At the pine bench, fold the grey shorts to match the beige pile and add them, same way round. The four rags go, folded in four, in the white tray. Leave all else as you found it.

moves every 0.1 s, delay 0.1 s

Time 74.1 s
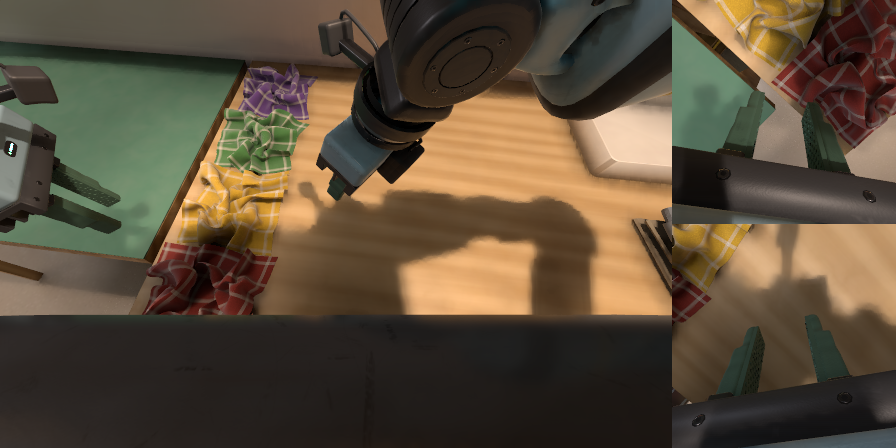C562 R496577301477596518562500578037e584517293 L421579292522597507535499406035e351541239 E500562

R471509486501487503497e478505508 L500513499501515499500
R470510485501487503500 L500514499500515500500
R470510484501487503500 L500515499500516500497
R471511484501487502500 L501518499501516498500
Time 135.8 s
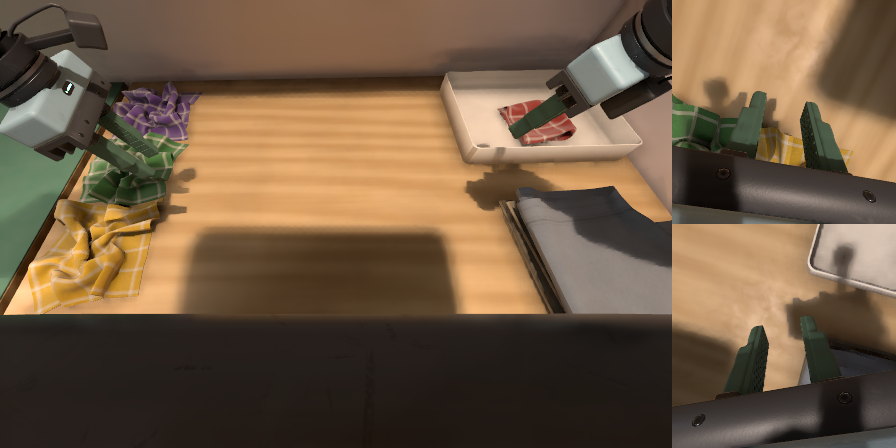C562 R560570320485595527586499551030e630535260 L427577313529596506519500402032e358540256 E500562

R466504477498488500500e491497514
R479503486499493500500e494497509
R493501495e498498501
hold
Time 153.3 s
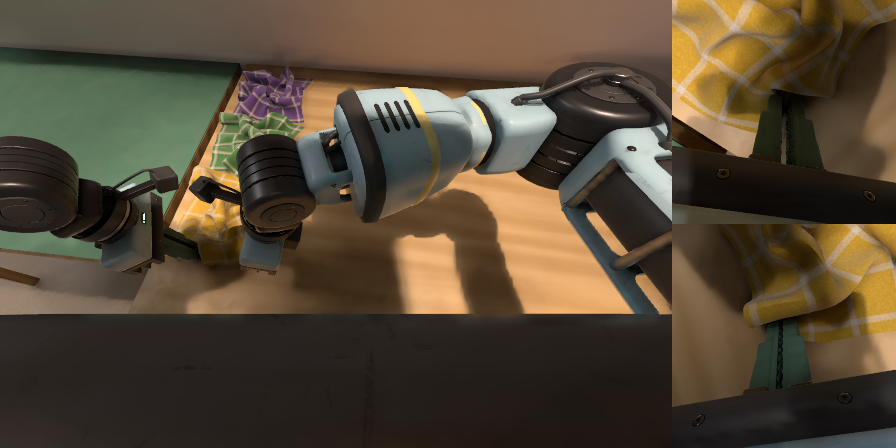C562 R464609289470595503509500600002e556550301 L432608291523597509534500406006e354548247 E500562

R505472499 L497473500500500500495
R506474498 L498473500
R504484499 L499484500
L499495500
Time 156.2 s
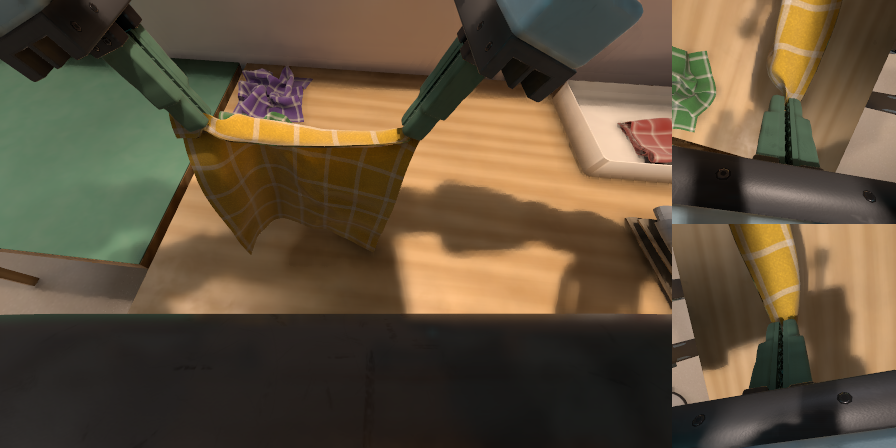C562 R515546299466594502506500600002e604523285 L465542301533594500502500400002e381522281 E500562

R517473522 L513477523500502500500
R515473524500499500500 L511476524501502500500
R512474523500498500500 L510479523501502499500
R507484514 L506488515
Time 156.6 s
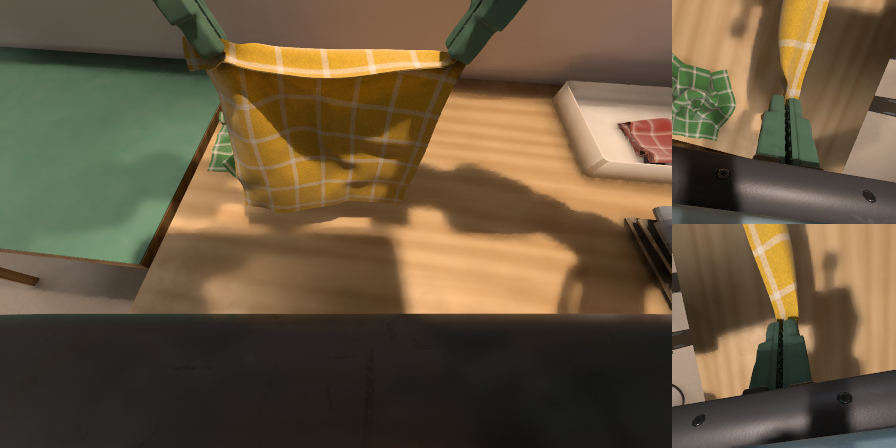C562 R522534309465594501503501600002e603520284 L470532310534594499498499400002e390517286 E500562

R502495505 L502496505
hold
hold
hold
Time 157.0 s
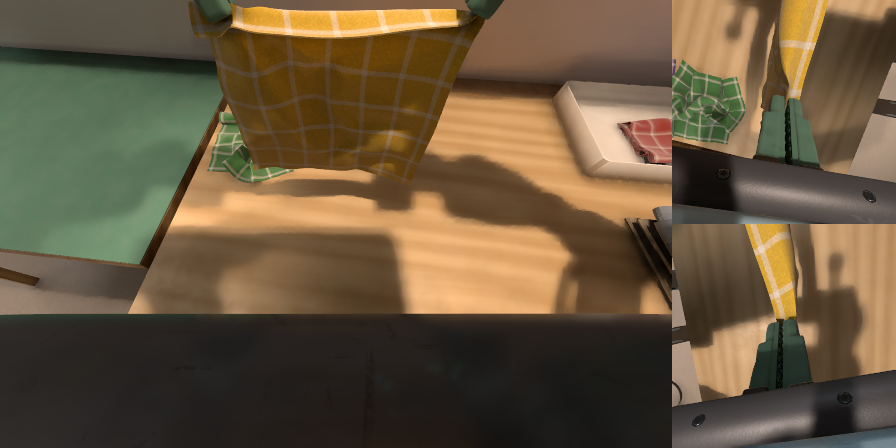C562 R523531311466594501503500600002e602519285 L471530313534594499498500400002e391516286 E500562

hold
L500500500500501500500
hold
hold
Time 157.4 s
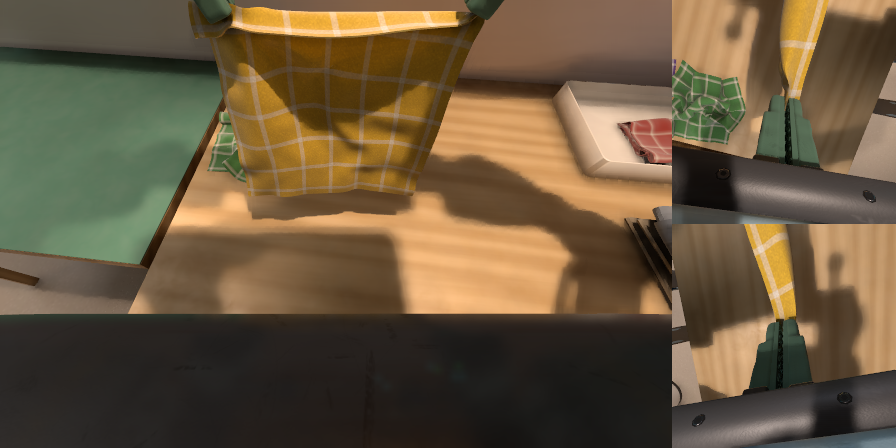C562 R523531311466594501503500600002e602519284 L471530313534594499497500400002e391516286 E500562

hold
hold
hold
hold
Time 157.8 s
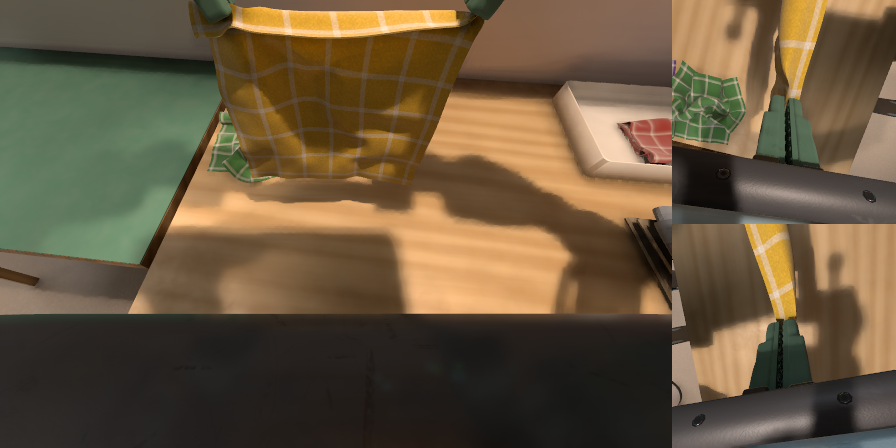C562 R523531311466594501503500600002e602519284 L471530313534594499497500400002e391517286 E500562

hold
hold
hold
hold
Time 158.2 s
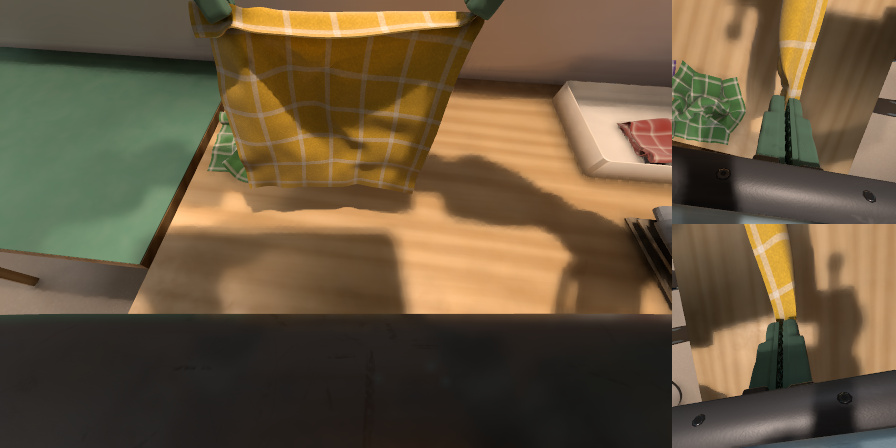C562 R523531311466594501503500600002e602519284 L471530313534594499497500400002e391517286 E500562

hold
hold
B500498499
B501494497
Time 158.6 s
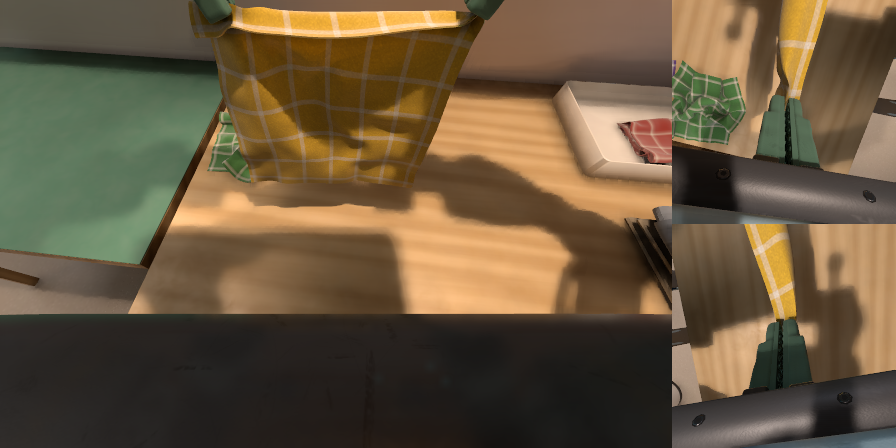C562 R523531311466594501503500600002e602519284 L471530313534594499497500400002e391517286 E500562

B503488493
B504481489
B504475486
B505471484
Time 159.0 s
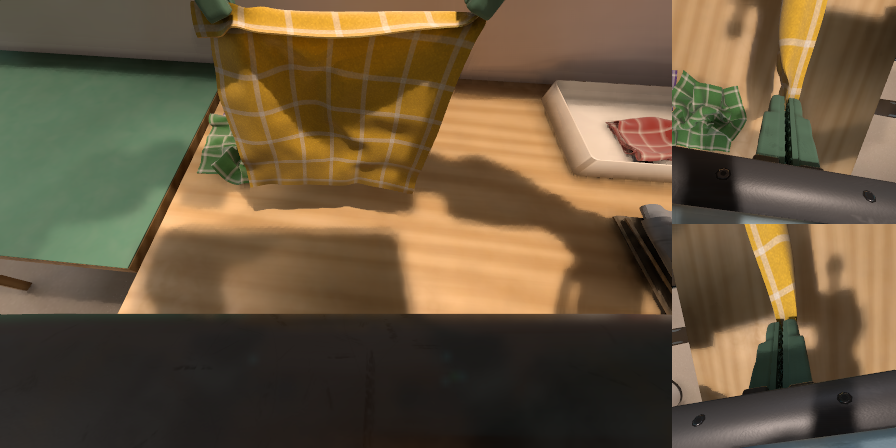C562 R523531311466594501503500600002e603519284 L471530313535594499497500400002e392517286 E500562

B506468482
B506466481
B506465481
L500500500 B506466481
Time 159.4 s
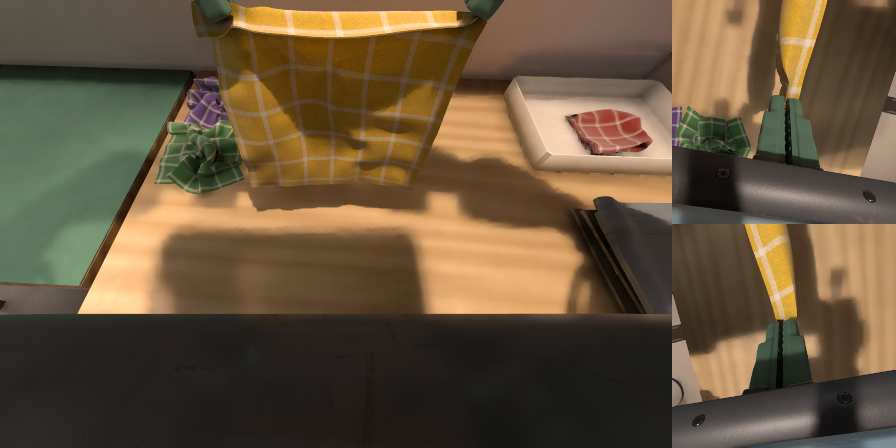C562 R523531311466594501503500600002e603519284 L471530313534594499497500400002e392516286 E500562

B506468482
B506471483
B505476486
B503481489
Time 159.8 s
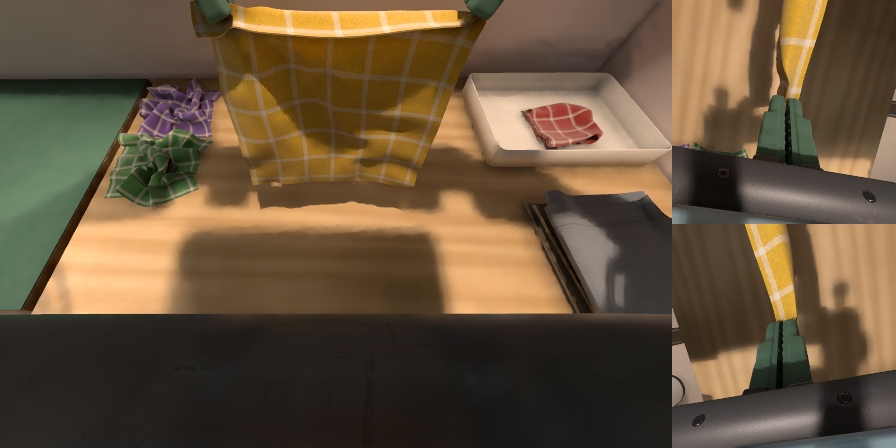C562 R523531311466594501503500600002e602519284 L471530313534594499497500400002e391517286 E500562

B502487493
hold
hold
hold
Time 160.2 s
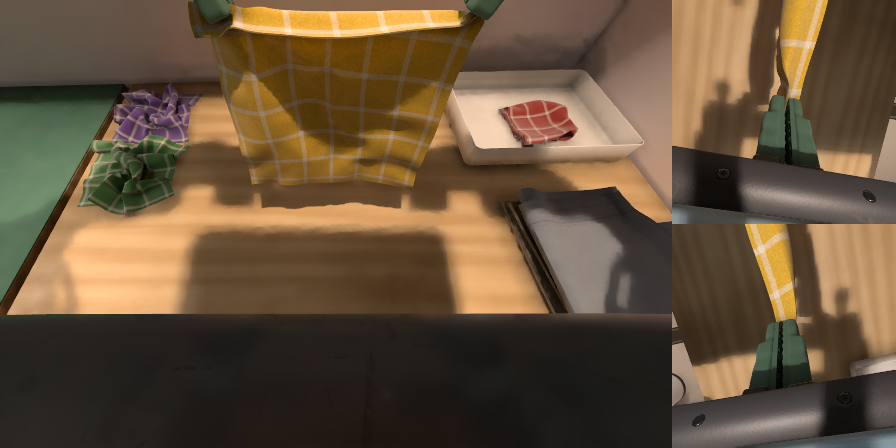C562 R523531311465594501503500600002e602519285 L471530313534594499497500400002e391517286 E500562

hold
hold
hold
hold
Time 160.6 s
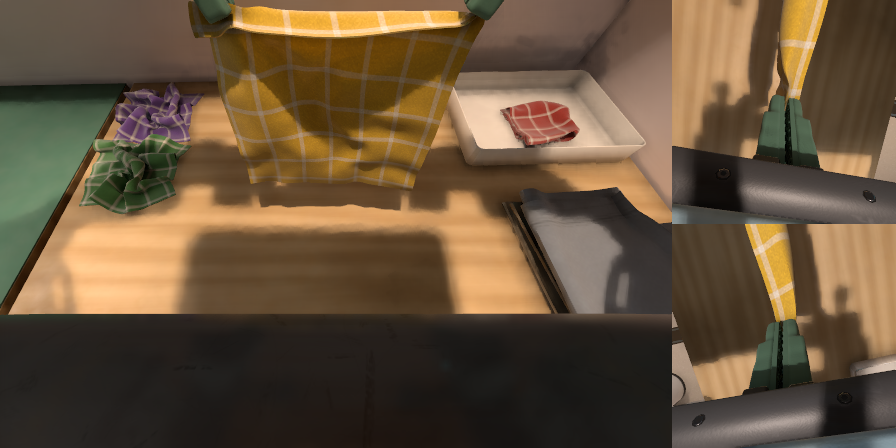C562 R523531311466594501503500600002e602519285 L471530313534594499497500400002e391517286 E500562

hold
hold
hold
R501500512503500500500 L499500512503500500500
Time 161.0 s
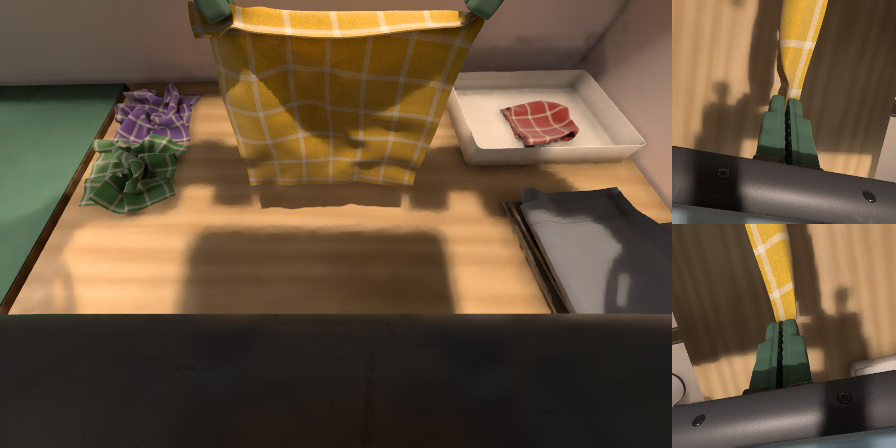C562 R523531311466594501503500600002e602519284 L471530313534594499497500400002e391517286 E500562

R501500525506500500500 L498501525506500500500
R501501531507499500500 L498502530507499500500
R501502531507499500500 L498502530508499500500
R501503529508500500500 L498502529508499500500
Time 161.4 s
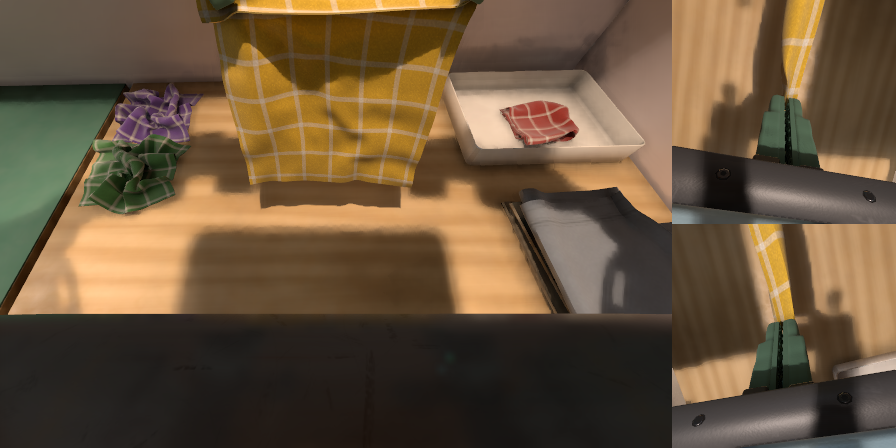C562 R524531321466594508501492600002e600520286 L470531323535594507498508400002e393517287 E500562

R501503529508500500500 L498503529508499500500e502500501
R501503530508500500500 L498504530509499500500
R501504530509500499500e496499502 L498504530509499500500
R501505530509500499500 L498506529509499500500
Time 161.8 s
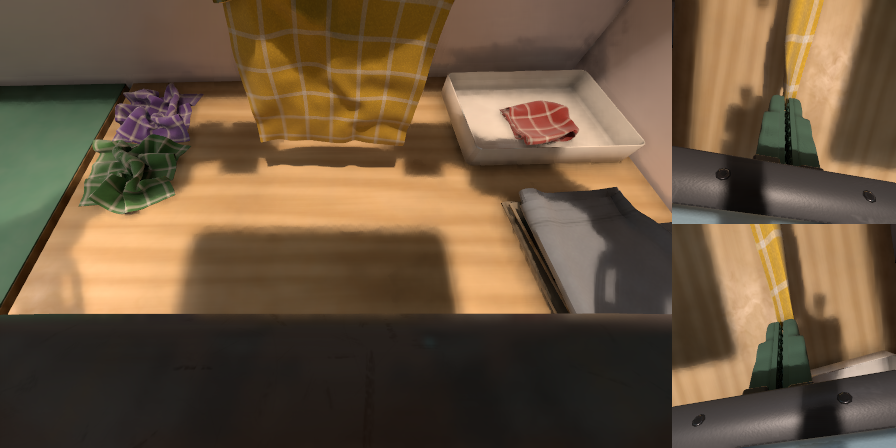C562 R524533332465592516501483599002e598521288 L470532334535592517498519402002e394518288 E500562

R501505529509500500500 L499506528509499500500
R501507528507500500500 L499509527507499500500
R501510527506500500500 L499512526505499500500
R501515525504500500500 L499516523503500500500
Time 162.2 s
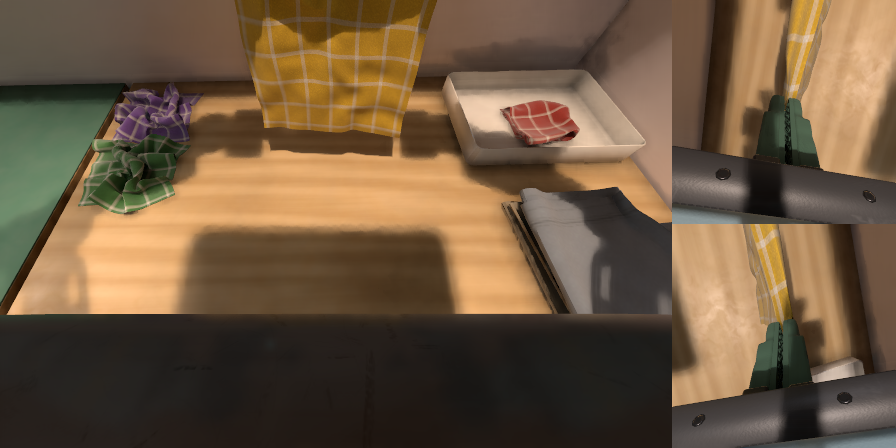C562 R524536346466590527500471596002e596523290 L470535347535589528500530405002e396521290 E500562

R501518521503500500500 L499519519503500500500e500507502
R501522513502501500500 L499523510
R501524505502501500500 L499525501
R501526495 L499525492
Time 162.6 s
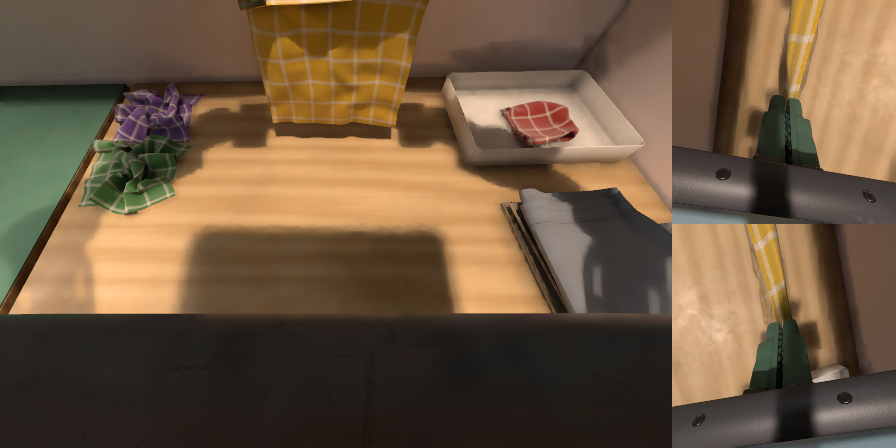C562 R524545354466589531500467594002e596529290 L470544354535588531500534406002e396526291 E500562

R501524488500500500500 L499524486499500500500
R501522483499500500500e513508494 L499522482
R501521481 L499521480
R501520479498500499500 L499520478498500501500
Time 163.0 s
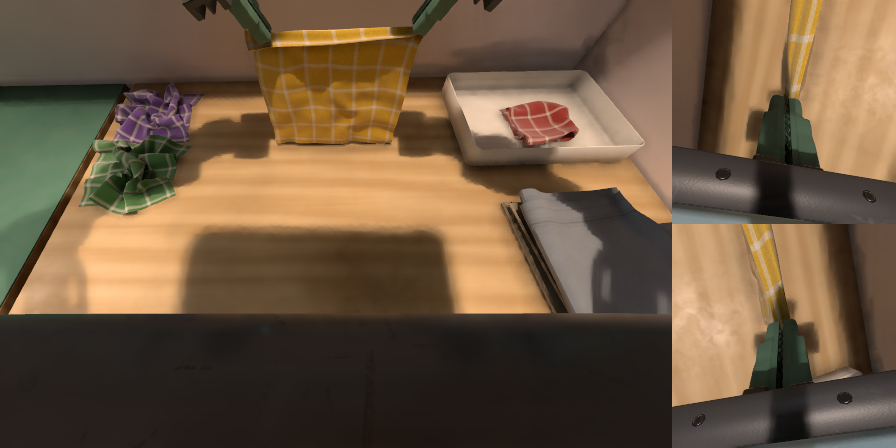C562 R524554349465589531500467594002e602533288 L470554348535588531500533406002e390531289 E500562

R501519478 L499519477
R501519478 L499518477
R501518477499501500500 L499517477499500500500e487504492
R501517476 L499517477
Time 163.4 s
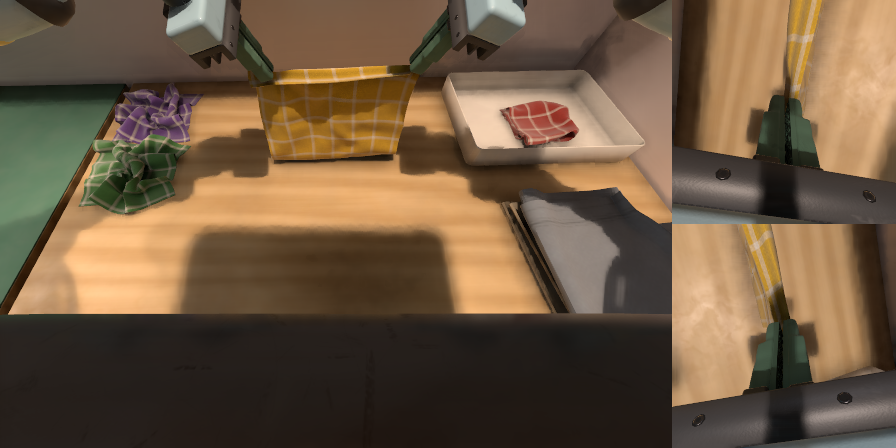C562 R524563339466589530500468595002e607537285 L470562339534589530500532405002e385534287 E500562

R501517476499500500500 L499517476498500500500
R501518477498500500500 L499517476
R502518477 L498517476
R501517476498500499500 L499517476498500500500
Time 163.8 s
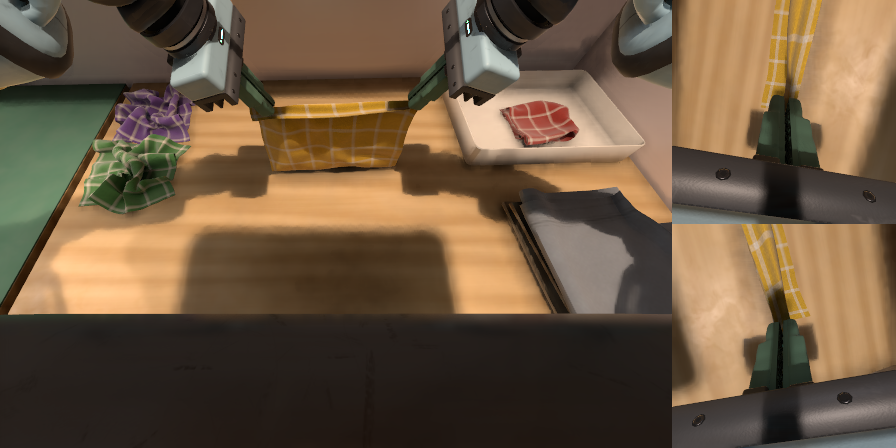C562 R524570330465589529500470595002e611541282 L470569329535589529500531405002e381537284 E500562

R501518476498500499500e508503493 L499517476497499500500
R501518476497500500500 L499517476496499501500
R501517476496500500500 L499517476496500501500
R501517475496500500500 L498517475496500500500
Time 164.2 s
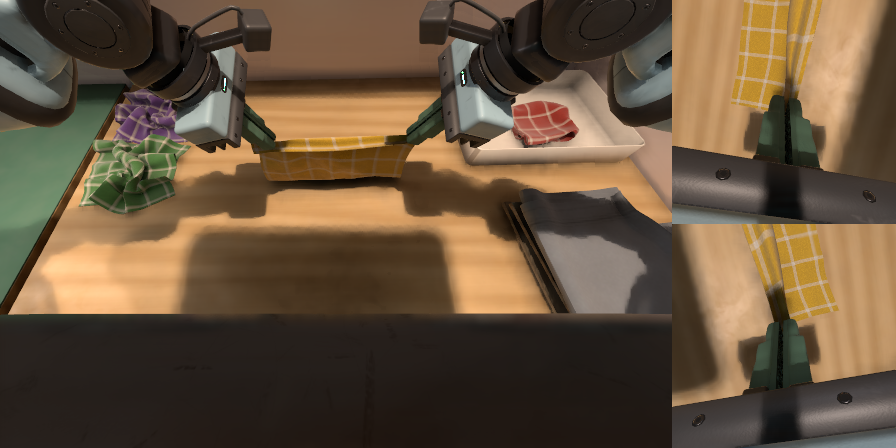C562 R524576321465590526500472596002e614543280 L470575321534590526500528404002e379540282 E500562

R501516475496501499500 L498516475496500500500
R501516475496501499500 L499515474496500500500
R501516475495500500500 L499515474496500501500e495503496
R501515474495500500500 L499515474496500501500e495503496
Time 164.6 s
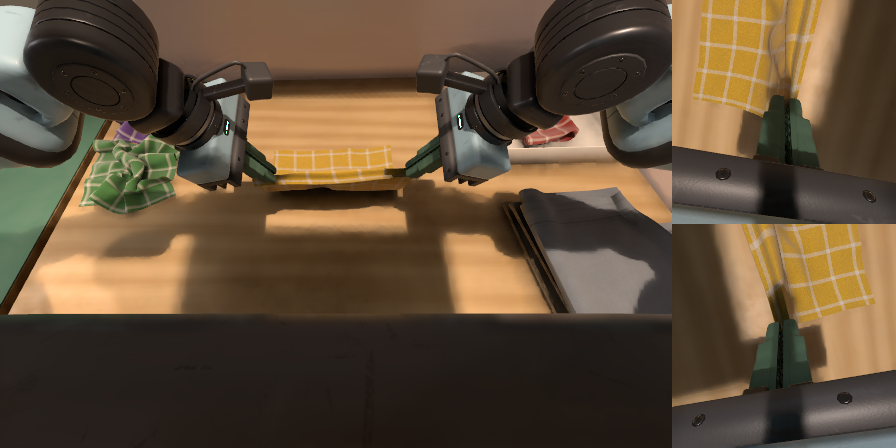C562 R524584309466592521500478597002e616547277 L470583309535591521500522402002e376543280 E500562

R502515473496500499500 L499514474495500500500e496505496
R502515473496500499500 L498514474495500500500e497506496
R501513475496500500500 L498513475496500501500
R501508484 L499508484
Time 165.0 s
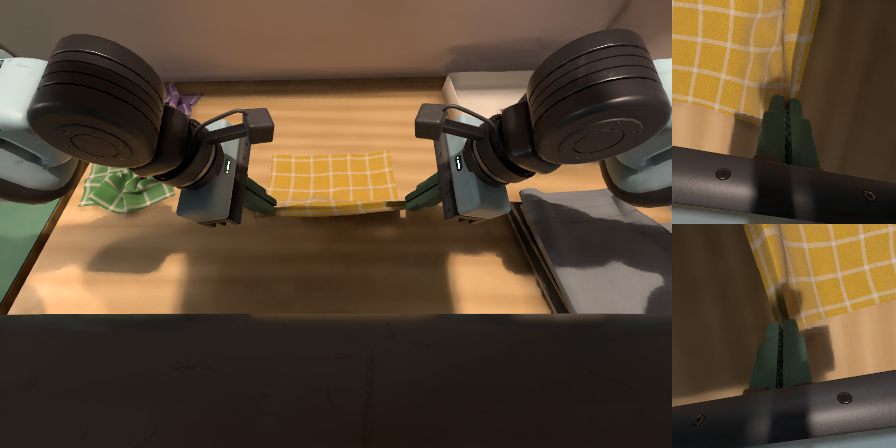C562 R524589300466592516500483598002e618549275 L470588300535592516500517401002e375545279 E500562

L499503493
L499500498499500500500
hold
hold
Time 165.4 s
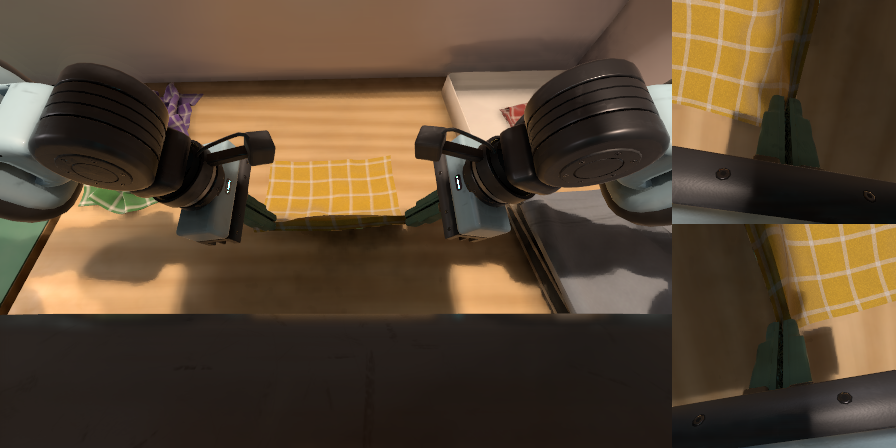C562 R524591296465593514500485599002e618550274 L470590296535593514500515401002e375546278 E500562

R501495507496500499500 L498495506496499501500
R500489516492500499500 L498490514492499501500
R500487520491500499500 L499488518491499500500
R499489520491499500500 L499489518491499500500
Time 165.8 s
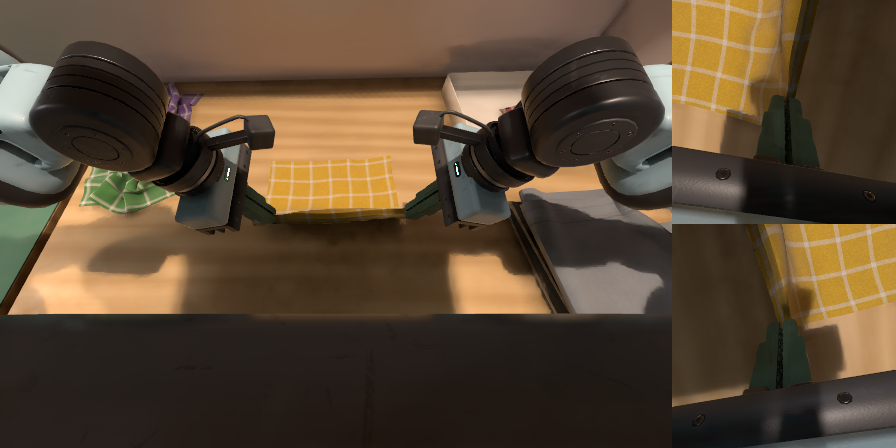C562 R524589299466593509499490599002e617549276 L470588299534593509500510401002e376545279 E500562

R499491520490499500500e490494510 L499491518491499500500
R499492521490499500500 L499494519491499500500
R499494521491499500500 L499496519491499500500
R499497521491499500500 L499497519491499501500
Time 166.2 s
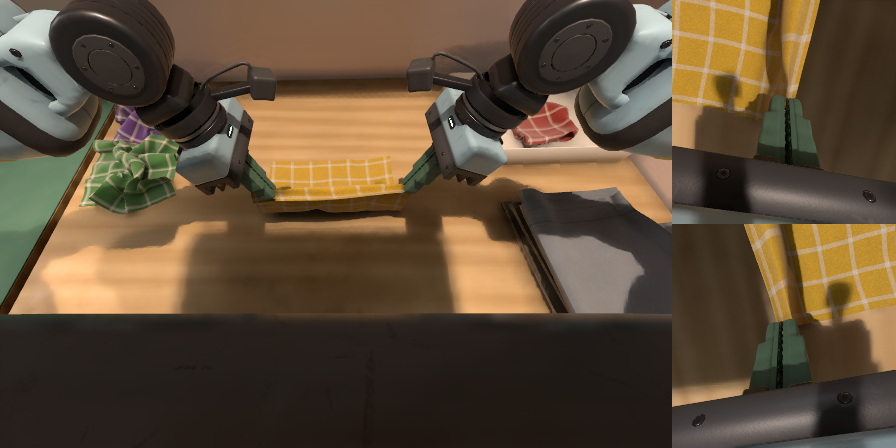C562 R523586310466594494498506600002e611547282 L469585308535594496502495400002e380544283 E500562

R499499521491499499500 L500498519491499500500
R499501522491499499500 L500501520491498500500
R498504522492499500500 L498505520492498500500
R498508522493499500500 L498508520493498500500e510502507
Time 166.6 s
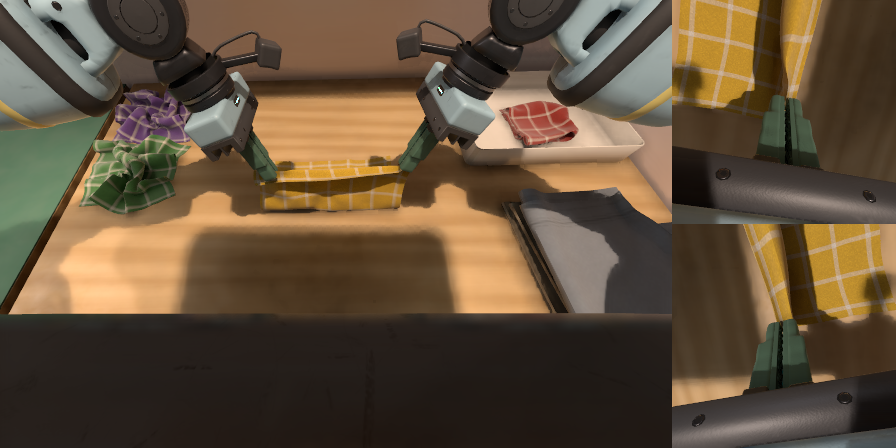C562 R523585318466592482497518598002e605548286 L469584315535592485503483402002e384545286 E500562

R498510521494499499500 L499511519493499500500
R499512520494498499500 L499512519494499500500
R499513520494498500500e480502510 L498513518494499500500
R499514519494499500500e481501509 L499514517493498500500
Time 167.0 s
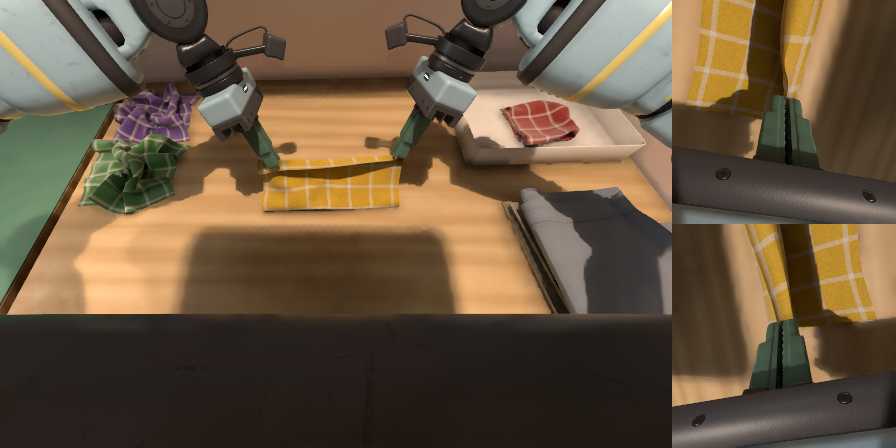C562 R522590328467590471494529595002e595550292 L469589325536590475505471404002e391548290 E500562

R500514519495499499500 L499515517494498500500
R500516518496499499500 L500517517496499500500
R500517518497500500500 L500517516497499500500
R500519517497500500500 L500518515497499500500
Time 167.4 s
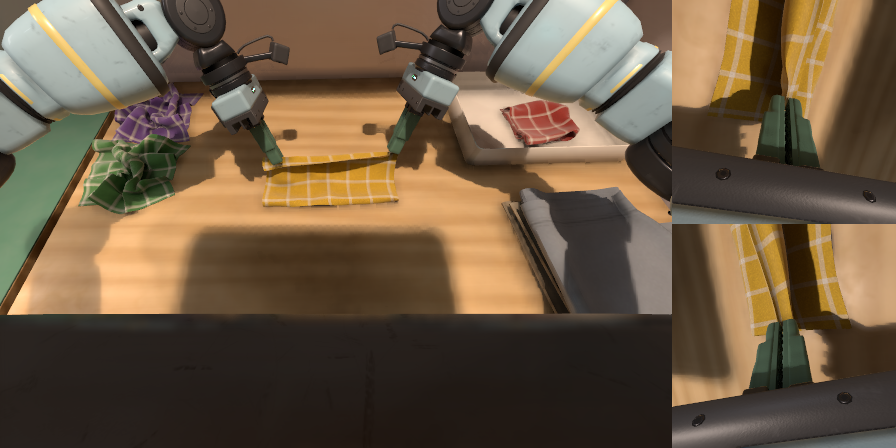C562 R522596336468587463493536593002e586552295 L468596332537587468507463407002e397551293 E500562

R500520515497499499500 L500519513497499500500
R499519513497499499500 L500518511497500500500
R499512508 L499511507
L500504502
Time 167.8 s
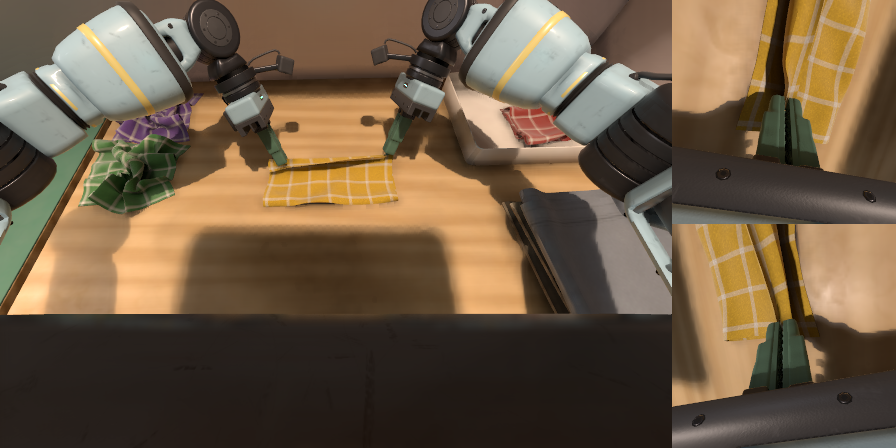C562 R522604341469586459492541591002e578554297 L468603337537586465507459409002e402554294 E500562

L500500500
hold
hold
R501500502501500500512 L500500503502499500511
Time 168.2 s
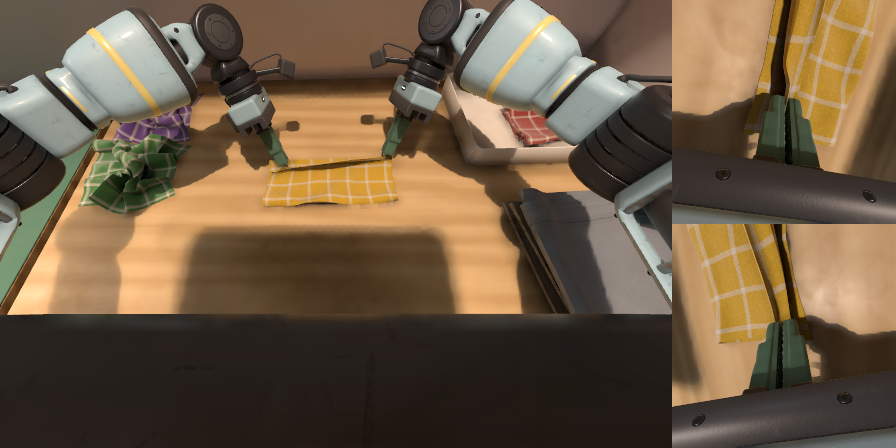C562 R522605342469586459492541591002e577554298 L468604337537586465507459409002e403555295 E500562

R501499504503500500526 L500499504503499500525
R500498505504500501500 L500498505504500500500
R499497507505500501516 L500498506504501500511
R500494513509500501500 L500498510506500501500e501492502
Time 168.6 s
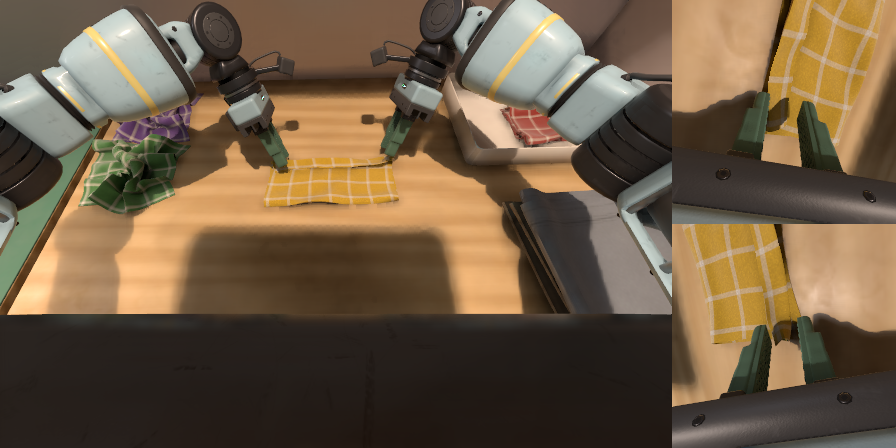C562 R522604344468587463492536593033e578554298 L468603339537587469508464407030e402554295 E500562

R501489517513501501500 L500497514508500501500
R506478509514504500500 L500494512508500501500
R510469496513507500500e539486488 L500492508508501500500
R509469489511509500500e539485486 L498487505508502500500
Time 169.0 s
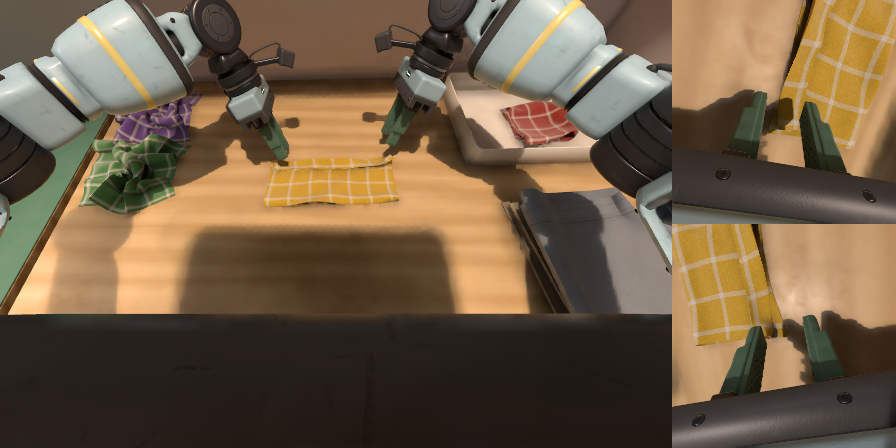C562 R523599348467592478494522597034e583551296 L468602344536590477508472404030e402552295 E500562

R505476488508511500503e530488488 L495483503507503500503
R500484489504514500500 L493481502507504500500
R497487491502516500505 L491481502506504501500
R495489492501516499500 L490482501506503501500
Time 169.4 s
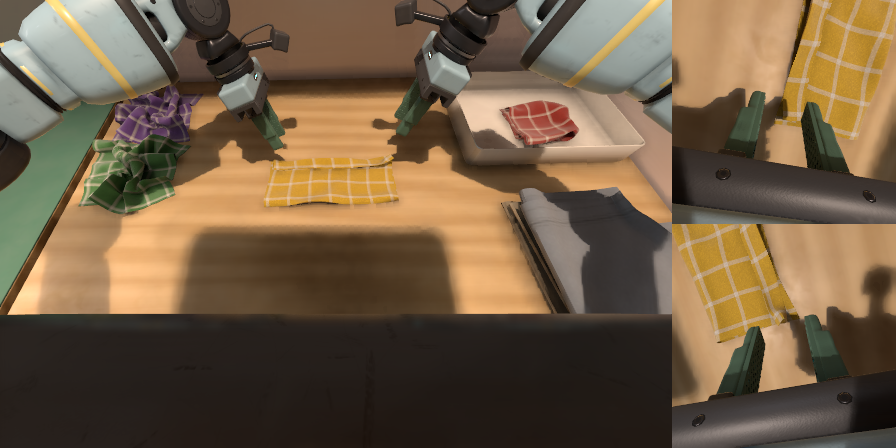C562 R525588343465594497514508599039e598545290 L466594345535593487503485401033e397547293 E500562

R494490493501516499500 L488483500505503501500
R493491493501516499500 L486484499504502501500
R492492493501516499504 L485484498503501501500
R491494493501516499500 L484486496502500502500
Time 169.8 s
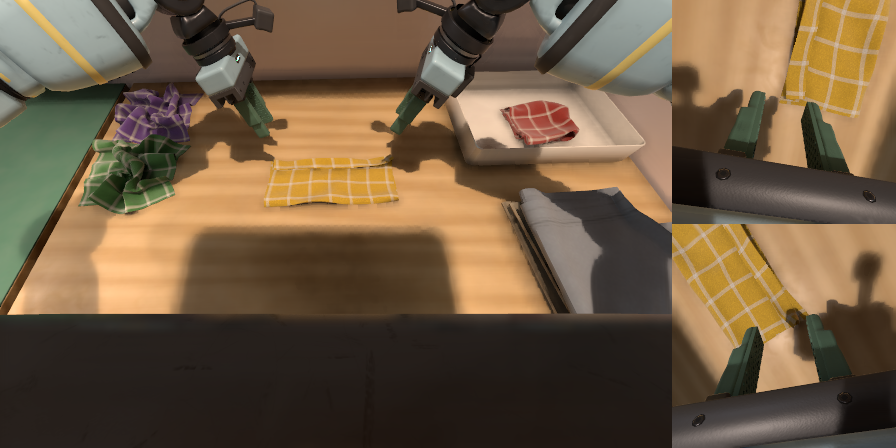C562 R522584341467594506535506594040e600544289 L461588345533594492500491400033e394544292 E500562

R490495493502516500500 L483487494501500502500
R490495493502516500500e498491501 L483488493501500502500
R490496494501516499505 L483489492
R489497493501516499500 L483490491501500501500
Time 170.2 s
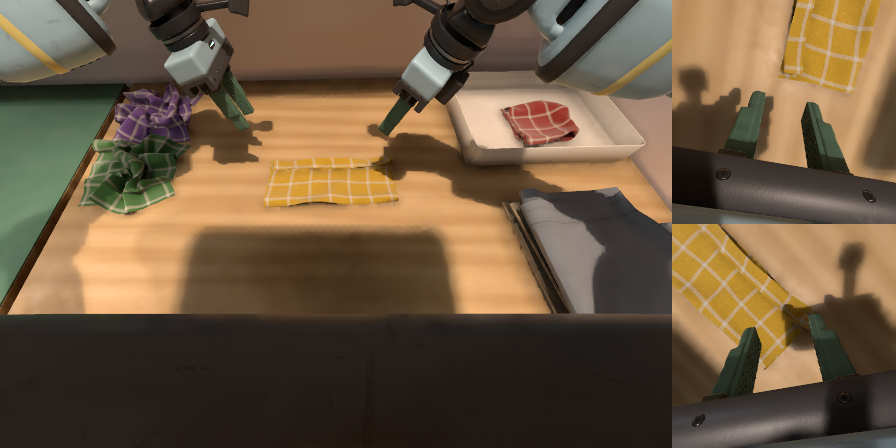C562 R518581338471594518559502581048e599540290 L453581343531595494500494400033e386541288 E500562

R489499493501517499500 L482491491501500502500e484493488
R488499493501517499500 L482492490502500502500e483492487
R488499492501516500503 L482492489
R488500491500516500500 L482494489501500501500
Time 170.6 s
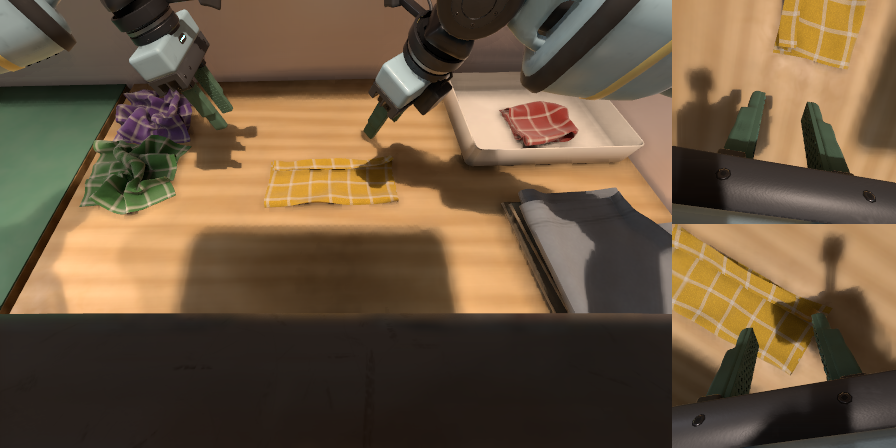C562 R514581335477594525575500566049e597538291 L447578339529596497500496400033e381539284 E500562

R487500491500516500500 L482494489
R484501491500516500500 L482496488501500502500
R483501491499516500500 L482496488
R482501491499516500500 L482496489501500501500
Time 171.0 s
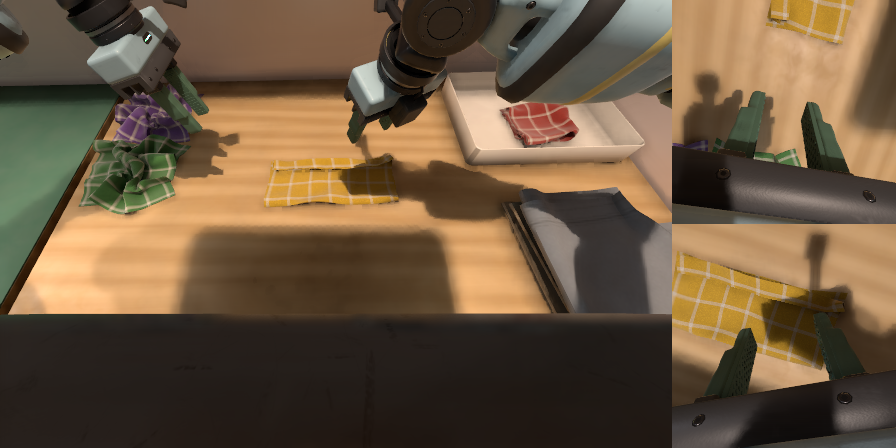C562 R507581331485594531590500544052e588537295 L438575333527596498500498400033e373538277 E500562

R482502491500517500504 L481498488501501501500
R481502490500517500500 L481499488
R481503491500515500500e476493506 L483500489501500501500
R488502495500509500500e483496504 L490500493
